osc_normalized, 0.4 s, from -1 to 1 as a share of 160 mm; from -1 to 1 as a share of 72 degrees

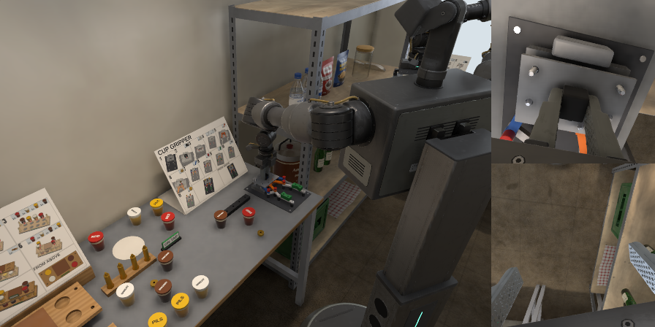R 399 -301 477, 0 0 -100, 63 78 0, 110. L 599 218 61, 0 0 -100, 51 -86 0, 23. Base. Camera -587 713 983, 79 -27 -55, -33 -95 -1

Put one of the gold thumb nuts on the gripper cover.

[0.000, 0.000, 0.000, 0.000, 0.000, 0.000, -1.00, 0.000, 0.000, 0.009, 0.000, 0.000, 0.000, 0.26, 0.000, 0.000, 0.000]
